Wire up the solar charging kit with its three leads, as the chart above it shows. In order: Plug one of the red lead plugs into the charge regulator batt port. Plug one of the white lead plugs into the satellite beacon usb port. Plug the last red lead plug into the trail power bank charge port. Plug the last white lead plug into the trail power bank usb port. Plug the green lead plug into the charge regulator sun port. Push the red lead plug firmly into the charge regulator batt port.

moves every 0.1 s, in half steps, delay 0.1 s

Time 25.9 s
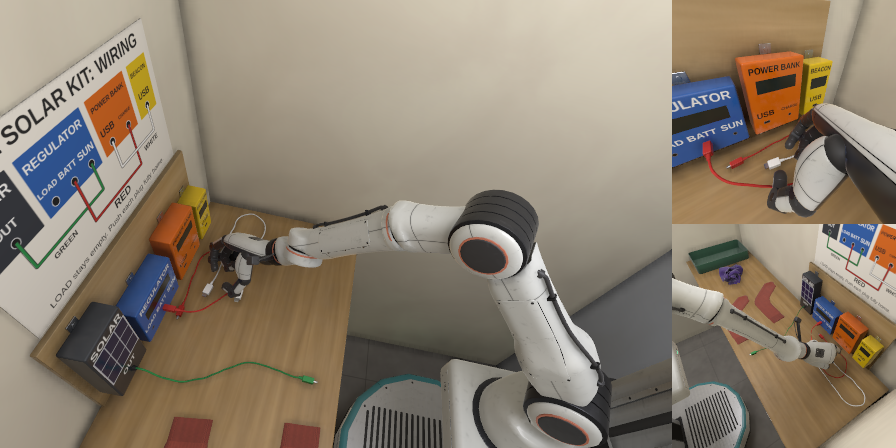C548 R456707371454583467440499580026t523534654i523600657m509562605r486557594l469555584e571585328

hold
R489510498500496500500t501502500i500499499
R475522497500492500500t501505500i501497499m500500499r500500499
R466532496500490500500t500502500i500498500m500501500
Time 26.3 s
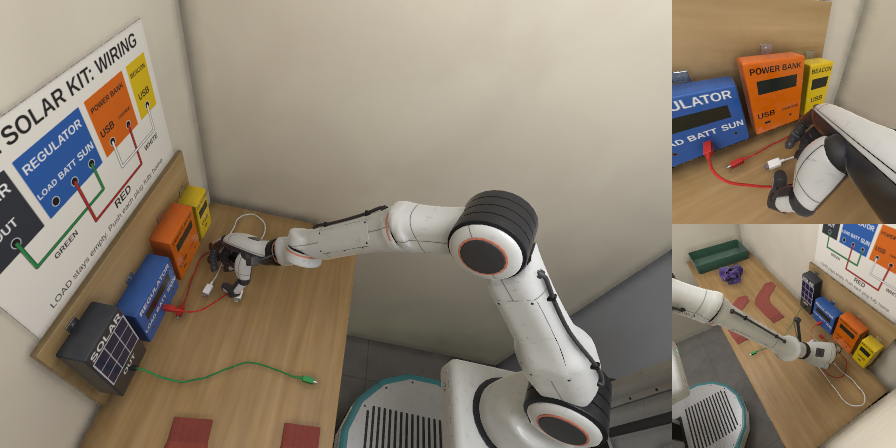C548 R455708371455583467439498579025t523534654i523599656m509562605r486557594l469555584e570586328

R466534496500488500500t500502500i500499500m500500499
R476534496500490500500t500504499i500497499m500500497r500501497l501501497
R484532498501494502500t500499500i500499500m500500501r500500501l501500501
R493522500m500500502r500500501
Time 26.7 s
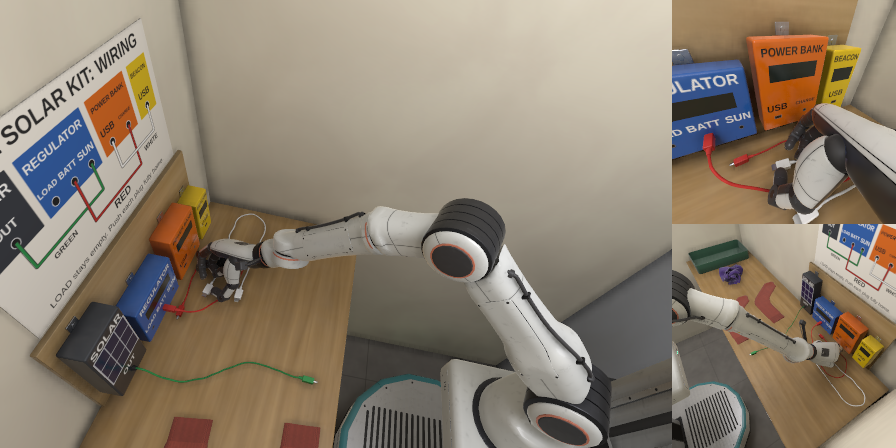C548 R448716370459583463433499574020t524538654i524597656m509562604r486557593l470556583e564594331

R498516501
R502512499500500500500
R502510499
hold
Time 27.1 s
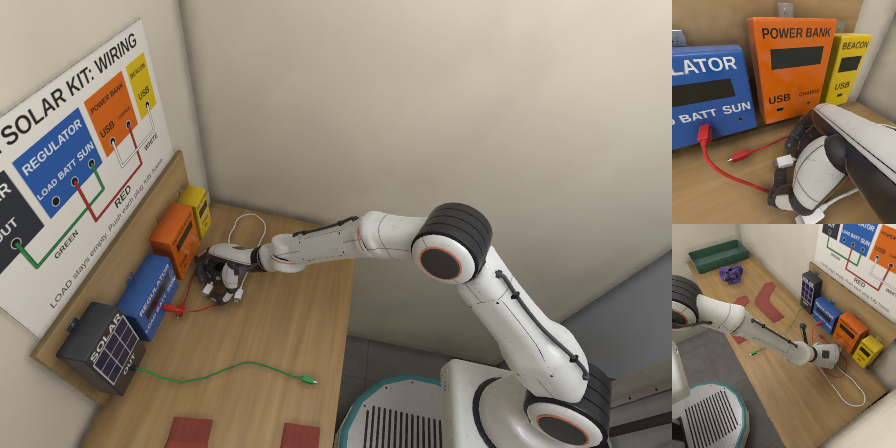C548 R447721370459583463432499573022t524536654i524597656m509562605r486557594l470555585e562598333

hold
hold
Rt500504500i500497500
Rt500506500i500495500
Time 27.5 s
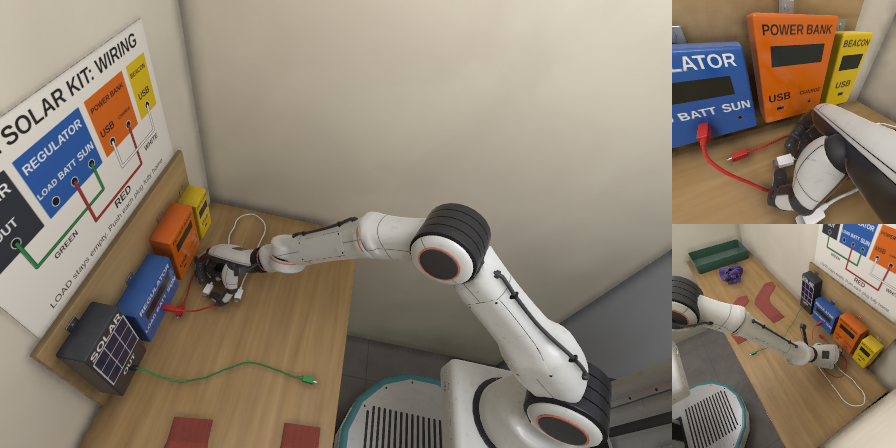C548 R447721370459583463432499573022t524536654i524597656m509562605r486557594l470555585e562598333

hold
Ri501495500
Ri501495500
Rt500501500i501495500
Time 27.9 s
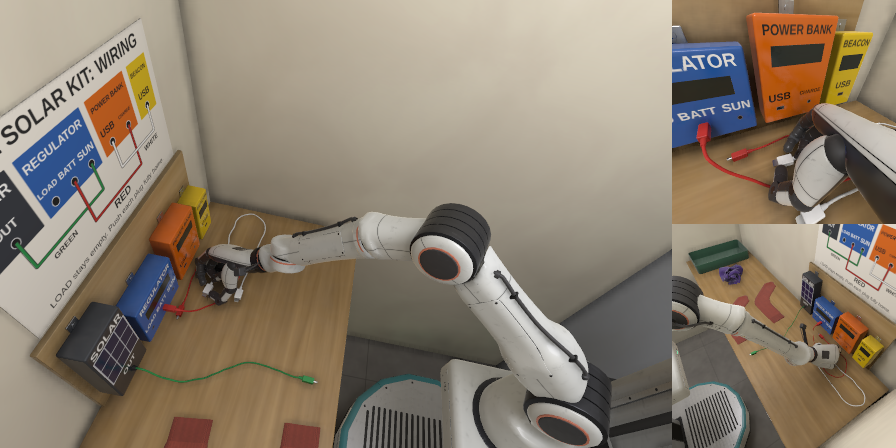C548 R447721370459583463432499573013t525542654i525591657m509562605r486557594l470555585e562598333

Rt500502500i500495500
Rt500503500i500495500
Rt500504500i501495500
Rt500501500i500498499
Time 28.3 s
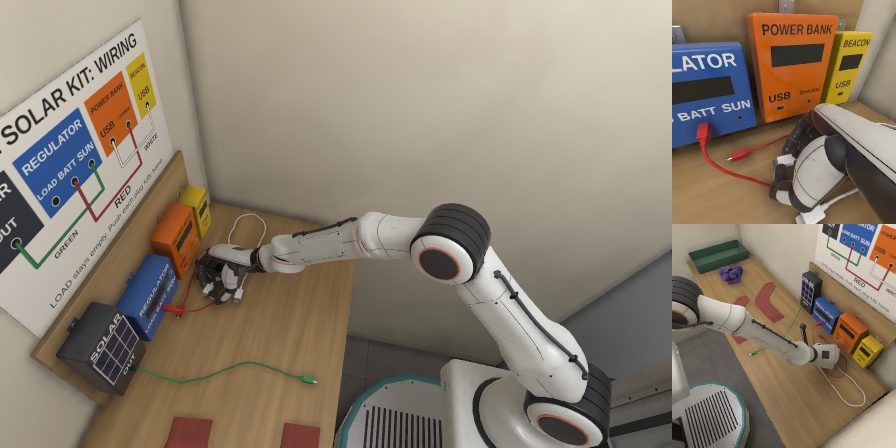C548 R447721370459583463432499573009t525544655i525586657m509562605r486557594l470555585e562598333

Rt500503499i501496498m500500498r500500498l500500498
R502500499t500506498i501494497m500499495r500500496l501500496
Ri501493497r500500496
Rt500506498m500500495r500500496l501501496
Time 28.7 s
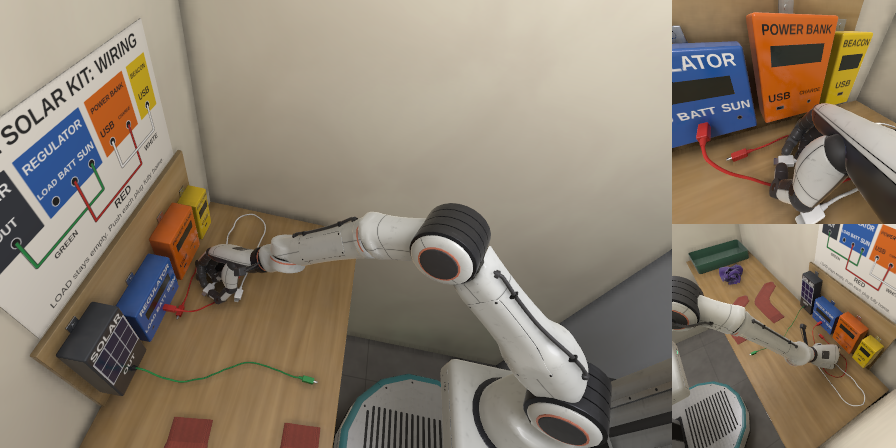C548 R447721370459583463432499573005t525546654i526582656m509561602r486557591l470555582e562598333

Rt500506498m500500495r500500496l501501496
Rm500500496r500501496
Ri501495499m500500496r500501496l500501497
Rm500500496r500501496l500501497
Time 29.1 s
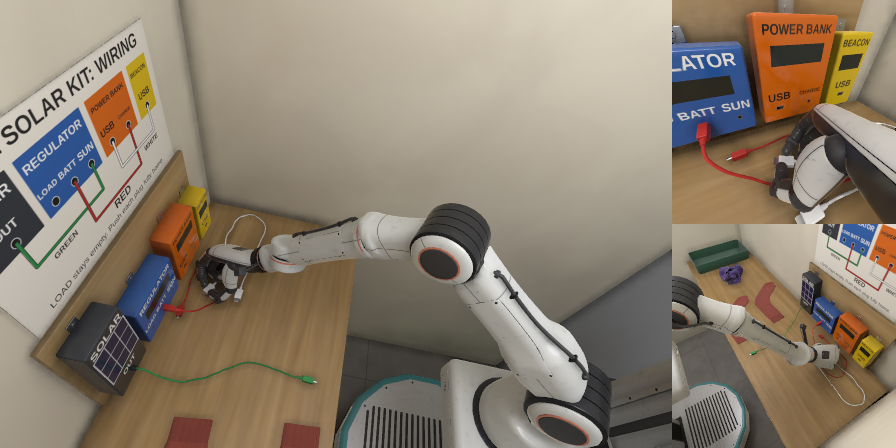C548 R447721370459583463432499573004t525546655i526582656m509561596r486558586l471557578e562598333

R508498497t500506497i501494498m500500496r499501496l500501497
R515496497t500507498m500501496r499501497l500501497
R519496497
R518496498m500501499r500501498l500501499
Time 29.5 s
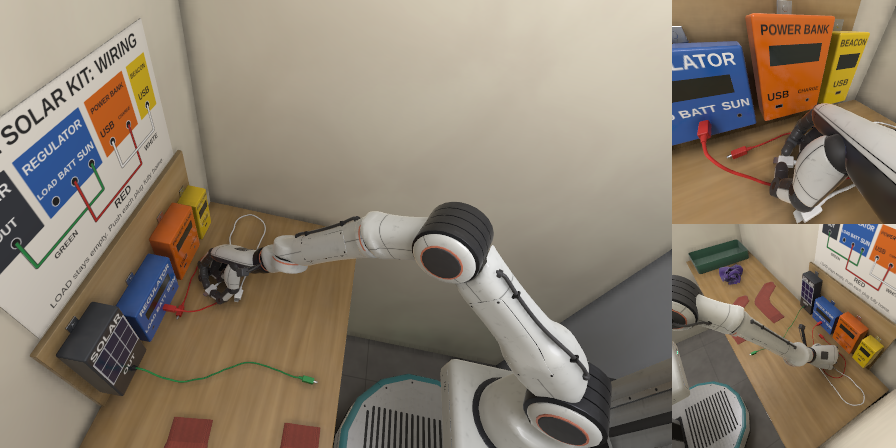C548 R449721370459583463432499573003t525547655i526581656m509562591r486558581l470558574e562597333

R511498498t500504498i500498498m500500503r500500502l501500502
R506500498t499499499i499504500m500499508r500501506l502496504
Rt499496500i498508500m500497511r500499507l501498506
Ri499508501m500500505r500496506l500499505
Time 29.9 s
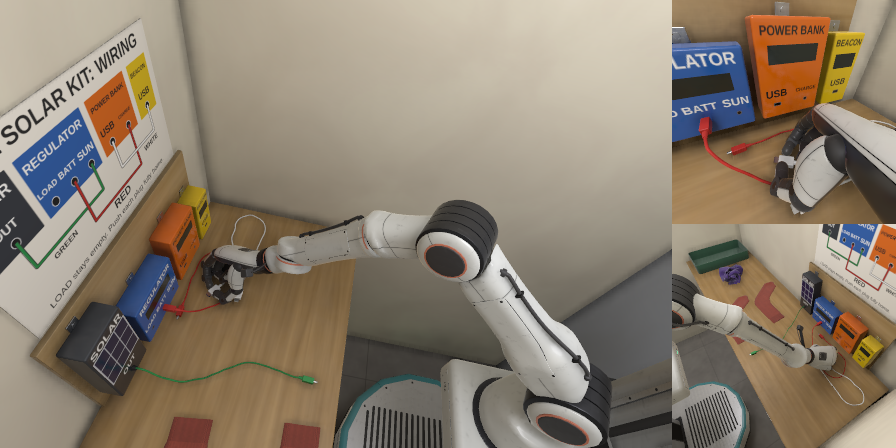C548 R451721369459583463432499573004t525547654i525584656m509561596r486559585l470556577e563596333

Rt499496500m500500503r500497505l500499503
Rt500497500i500501500m500500503r500500503l500500502
Rm500500503r500501502l500500503
R500498500501498502500m500501503r500501502
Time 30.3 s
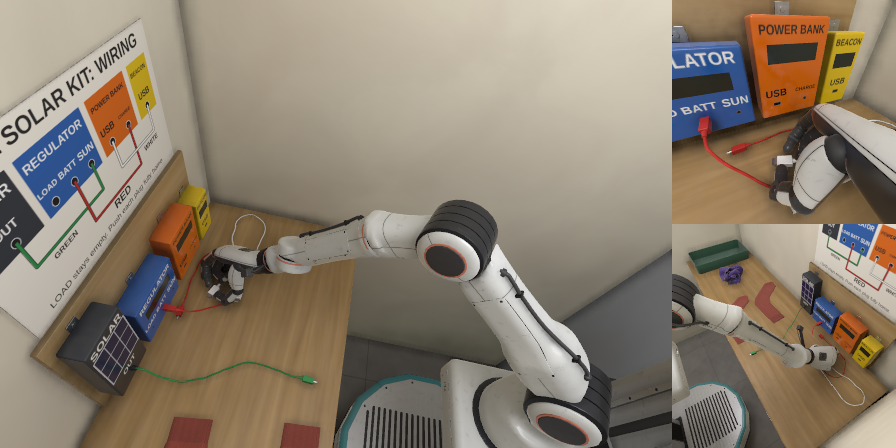C548 R451721369459583463432499573012t524542654i525590657m509560602r486556591l470556581e563596333

R500496500501490502500r500501502l500500503
R499496503498480501500m500501502l501500502
R501498504498472501500t500501501r500500501
R502500503500468500500t500501500
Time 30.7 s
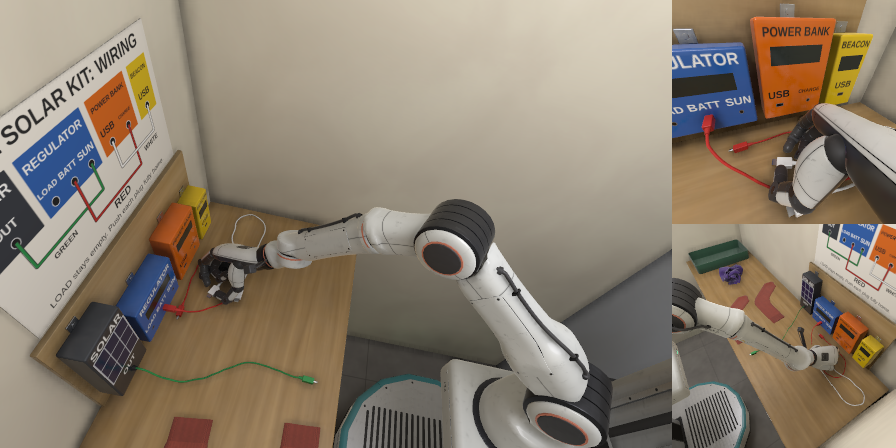C548 R451721370462583459425498566013t525542655i525590657m509562605r486557593l470556585e563598335

R501498502501470502500t500501500
R503498501499476503500
R503498501498486501500t499501500
hold
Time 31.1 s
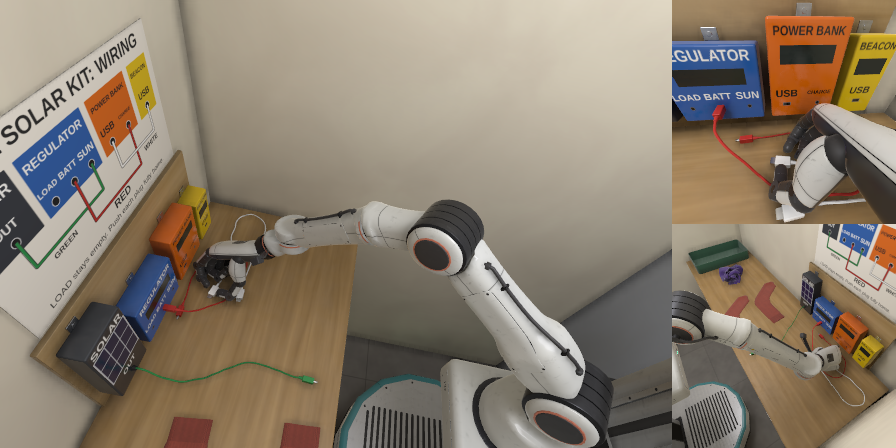C548 R451721370471583452413498549012t525543655i525590657m509562605r486557594l470556585e563603340

Rt499501500
hold
R502498499500498500500
R502500499500484500500
R502500499500474500500
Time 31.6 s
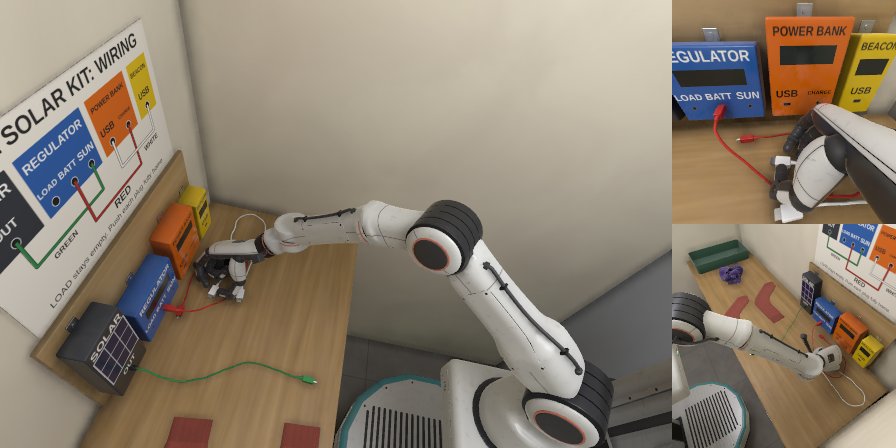C548 R451721370472583451412498548011t524544655i525590657m509562605r486557594l470556585e563604341

R503498501500480500500
R503498501t500502500i500497500
Rt500504500i500495500
Rt500504500i500495500
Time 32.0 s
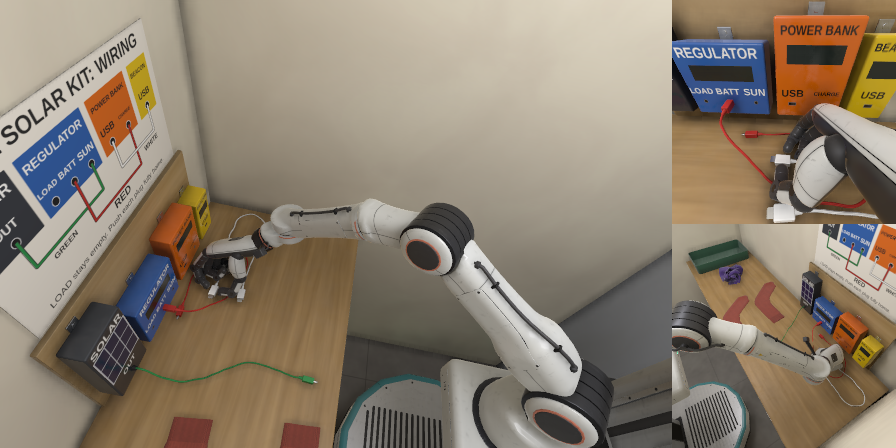C548 R452721370479583448407498536010t524544655i525590657m509562605r486557594l470556585e562609343

Rt500503500i501495500
Rt500503500i501495500
Rt500499499i500499499
Rt500502498i500496498m500500499r500500499l500500499
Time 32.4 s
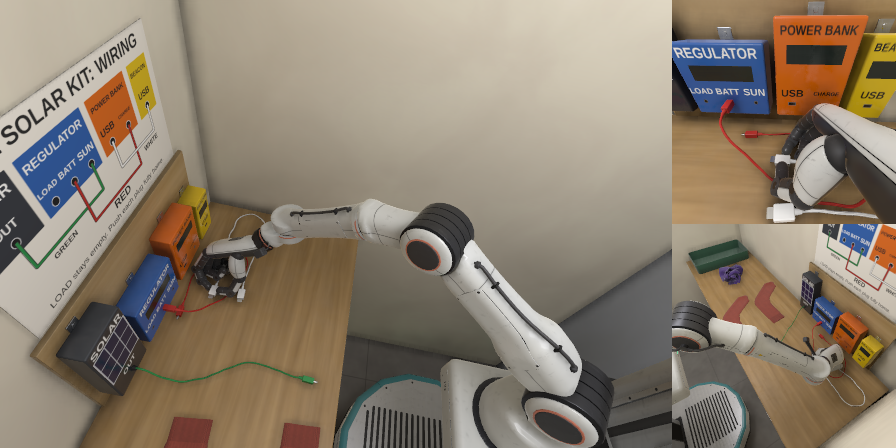C548 R452721370478583448407498536004t524548655i526584657m509562605r486557594l470556585e562609343

R502500499t501505498i501494497m500500496r500500496l500500496
Rt500506498i501493497m500500495l501500496
Rt500506498m500500495r500500496l501501496
Rm500500496r500500496l501501496
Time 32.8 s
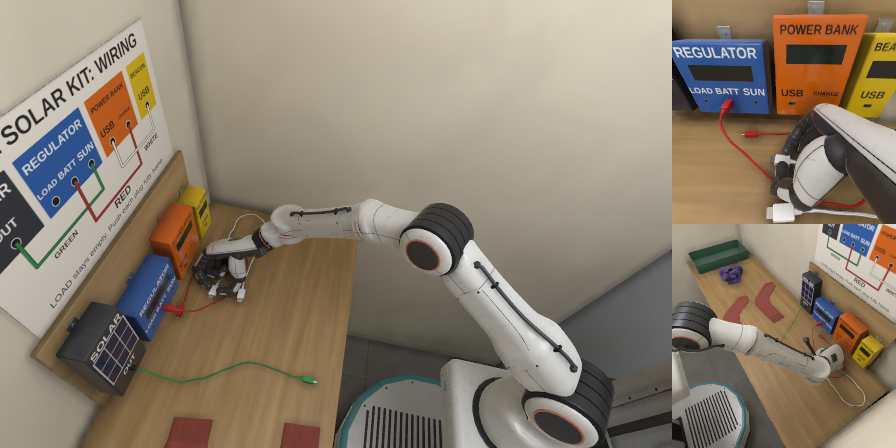C548 R452721370479583448407498536003t525548654i526583656m509562600r486557590l470556581e562609343

Rm500500496r500500496
Rm500500496r500501496l500501497
Rm500500496r499501496l500501497
Rm500500496r499501496l500501497
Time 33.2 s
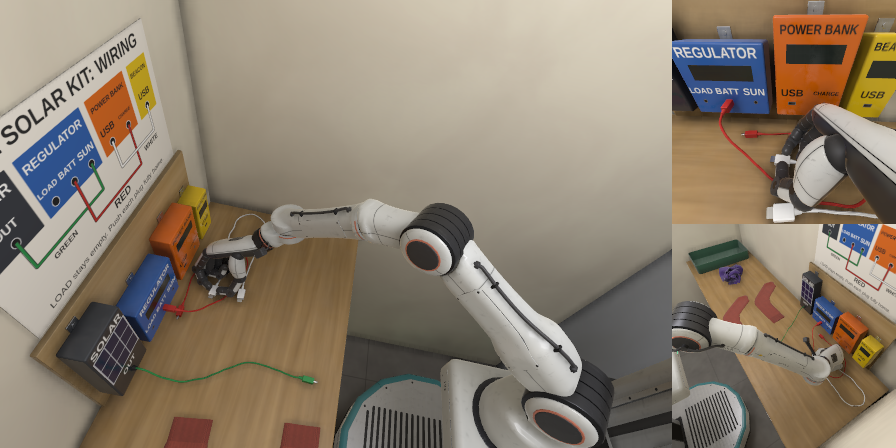C548 R452721370478583448407498536003t525548654i526583656m509562595r487557585l470557576e562609343

Rm500501496r499501497l500501497
hold
R502496499i501495498m500502498r500502498l500501498
R506492498t500504498
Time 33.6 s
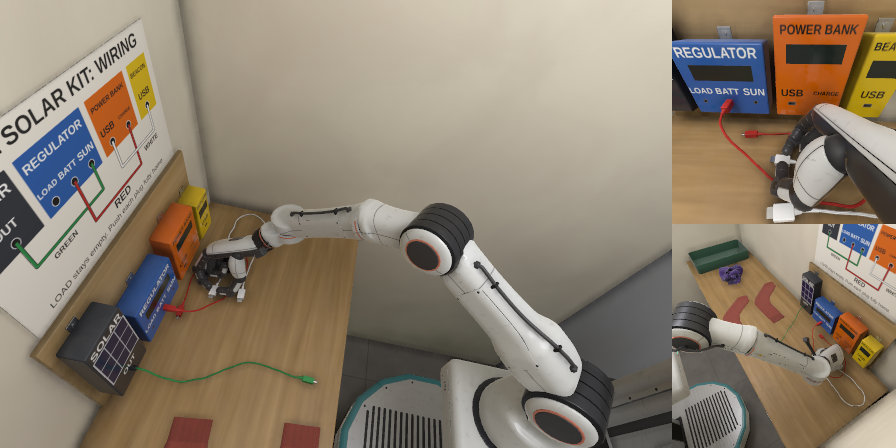C548 R452721370479583448407498536003t525548654i526583656m509563590r486558581l469559573e562609343

R509486496t500504499i501496499r500502499
R511480498
R511476498500502500500m500499501r500501501l501500501
R512470497498504501500m500499502l501499502
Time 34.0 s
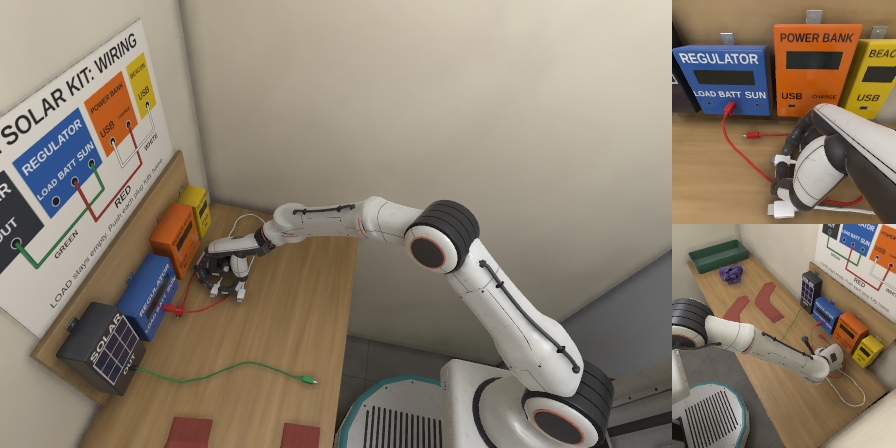C548 R454718370478583448407498536004t524548655i526583657m509564589r486560580l469559572e563606343

R515462497497506502500m500499503r500500502l501499502
R518462502493510504500t500504499l501499502
R516466506490516507500m500500502r499499502
R515470512487522509500
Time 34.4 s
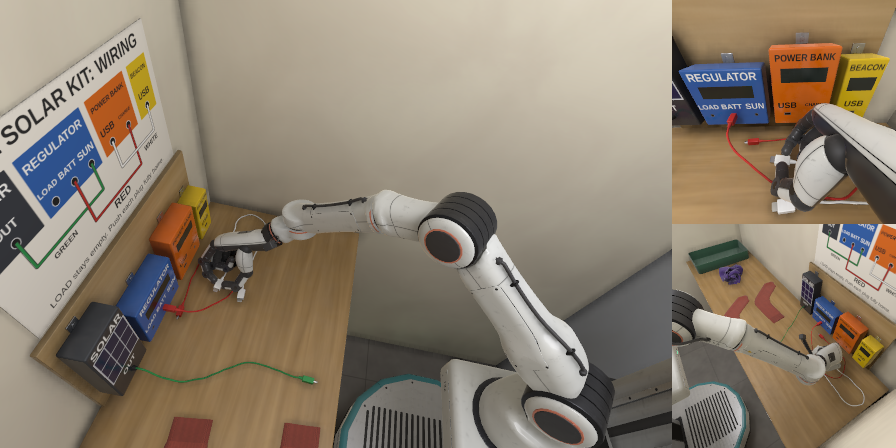C548 R456711370472580447410497543004t524548655i526583657m509563593r486560582l470558575e567600341

R515476519485526507500
R514480525484530505500m500500501l500500501
R512480526484532505500
R511482528488534503500r500500501
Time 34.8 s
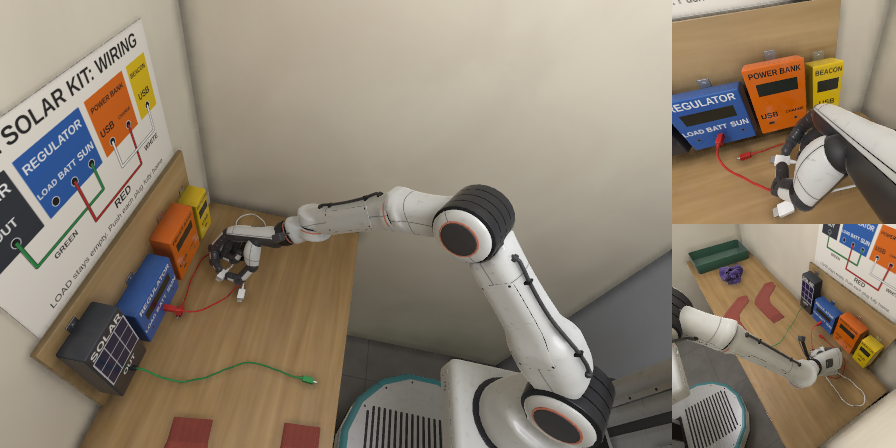C548 R458705375456572446421498561004t524548655i526583657m509563594r485559584l469558576e571594341

R509482532488534500500
R509482532489534498500
R507484533492536495500
R507484533495536492500
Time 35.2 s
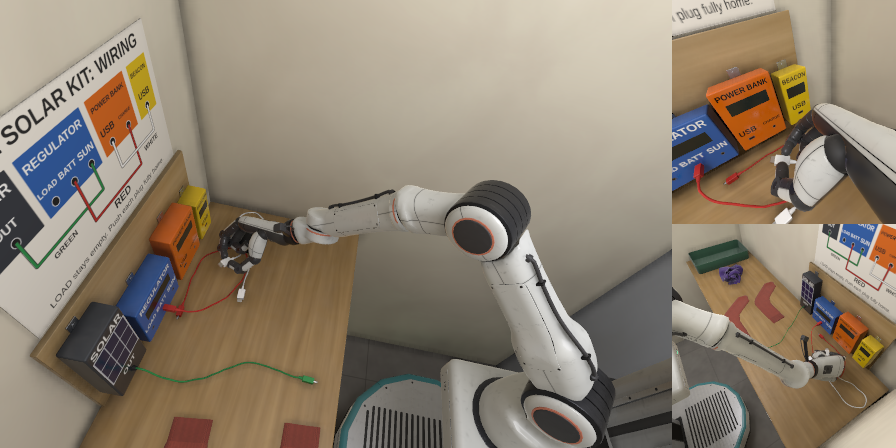C548 R459702383443567453440505580004t524548655i526583657m509563594r485559584l469558576e574589339

R507484536495536489500
R506486534497534488500
R506488534500534486500
R505490533502532484500
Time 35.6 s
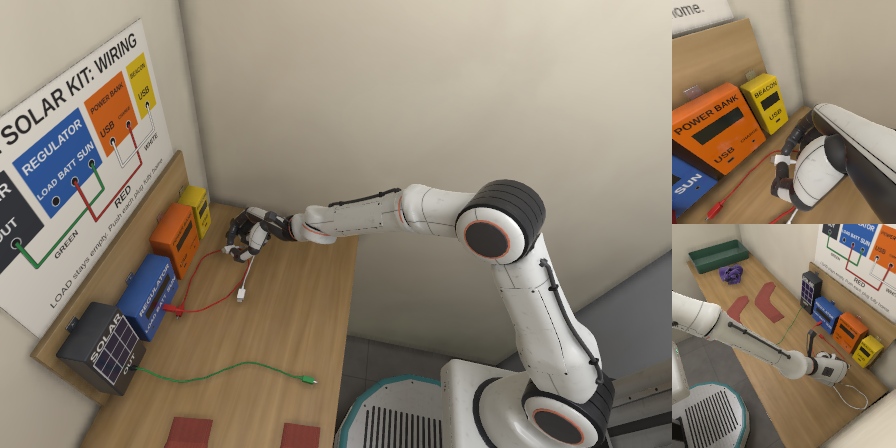C548 R460699391437570466464512593004t524548655i526583657m509563594r485559584l469558576e575585334

R501490528502528484500
R502496518503520486500
R500496514503514491500
R498492516506512494500
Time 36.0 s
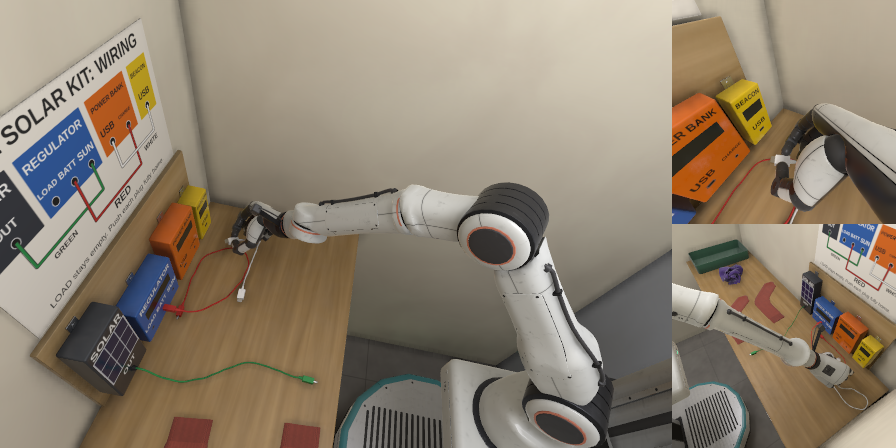C548 R461699397439577479483514598004t524548655i526583657m509563594r485559584l469558576e574583331

R499494513506512494500
R499496513506514494500
R496498517509520492500
R493500522512524490500
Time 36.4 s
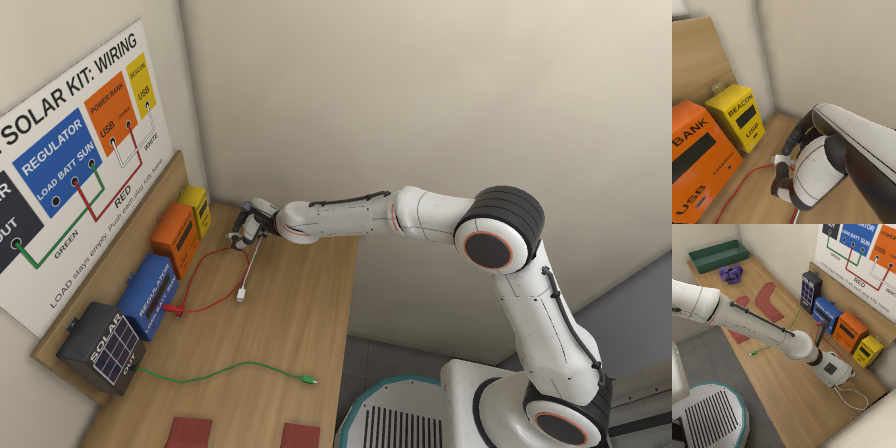C548 R461698402441580488494511599004t524548655i526583657m509563594r485559584l469558576e573584329

R484502523515524490500
R475504521516520495500
R467508515513514498500
R464510511510508501500
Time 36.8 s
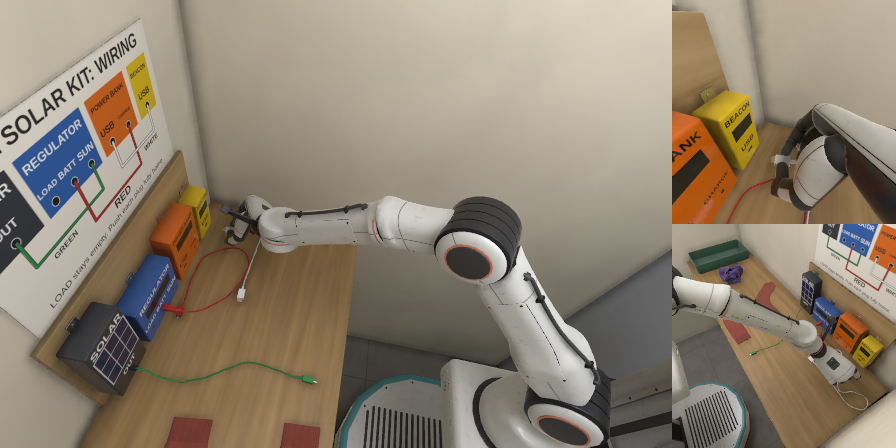C548 R457700407445584505510501599004t524548655i526583657m509563594r485559584l469558576e567588327

R470508505
R479504501
R491500501
R499498498501500502500
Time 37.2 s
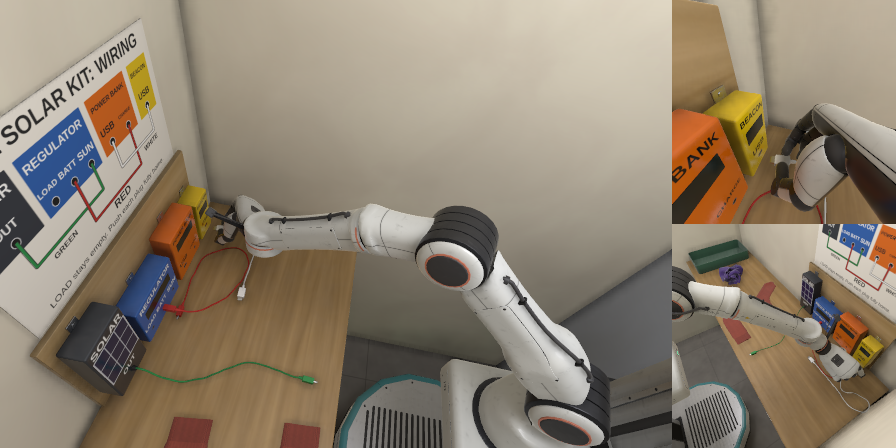C548 R450702409445583508513498599004t524548655i526583657m509563594r485559584l469558576e561594328

R502498499
hold
R500498500500502500500
R497498499500506500500
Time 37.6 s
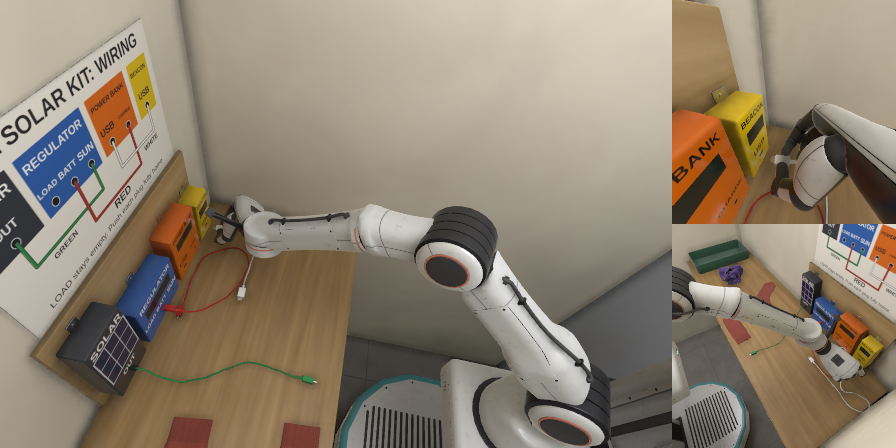C548 R450702409445583509513498599004t524548655i526583657m509563594r485559584l469558576e561595328

R493496497500512500500
R489494498500518500500t501504498i500497499m500499501
R487494499500520500500
R488496500500518500500
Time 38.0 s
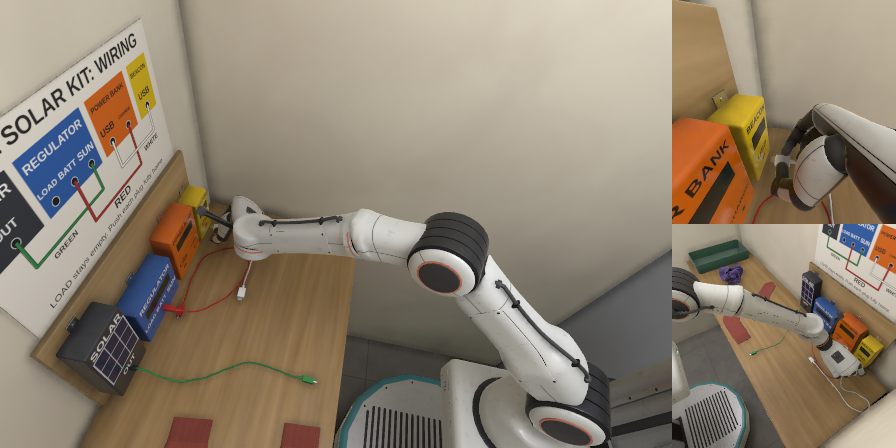C548 R448701409446583514523498597003t524548655i526583657m509562595r485559584l469558576e559597327

R490496499500514500500
R492496498500508500500
R493498500
R494498502
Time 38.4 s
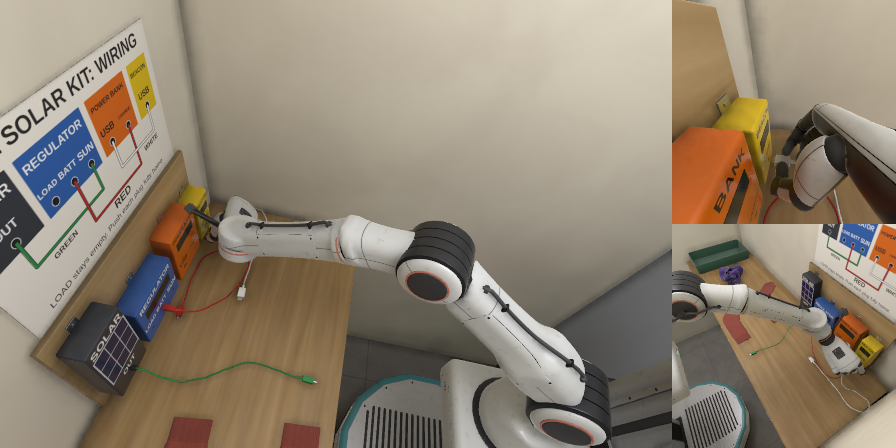C548 R446701410448583519532499595003t525548655i525583657m509562595r485559584l469558576e556601325

R496498501
hold
hold
hold
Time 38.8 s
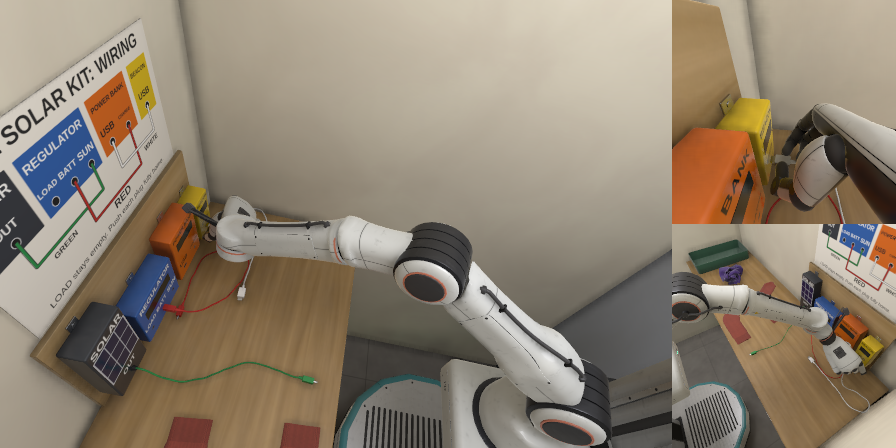C548 R445701410448583519532499595003t525548655i525583657m509562595r485559584l469558576e555602326

R499498498
Rt501508496i502492496m500500501r500500501l501499501
R499498498t501515493i503485492
R499496498t502522489i504479488m500501498r500501498l501501499
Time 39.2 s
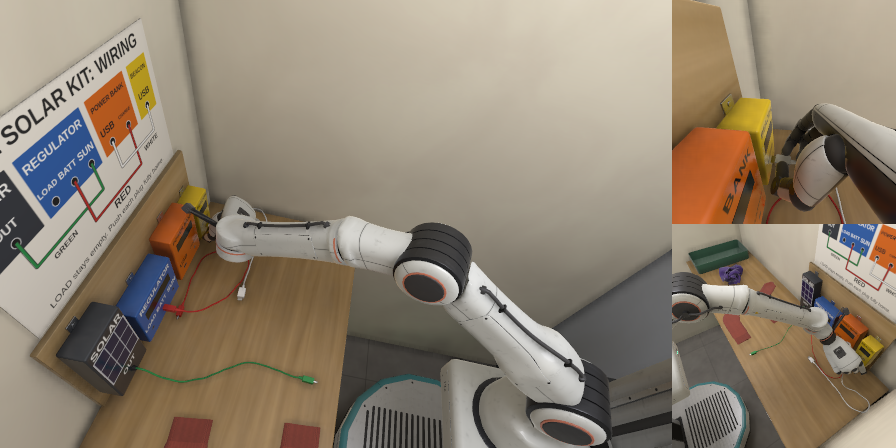C548 R445701410447583519532499595002t525549654i526582657m509562595r486559585l469557577e555602325

R499496498m500501496r500501496l501501497
R496494498m500500496
Rm500501497r500501497l500501498
Rm500501497l500501498
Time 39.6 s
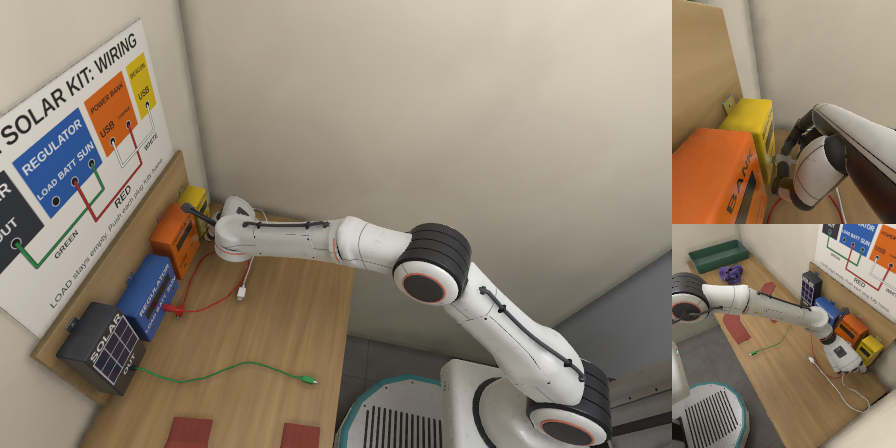C548 R444701410448583519532499595002t523549654i527582657m509563591r486560582l470558574e555603325

R497494499
hold
hold
R498496497
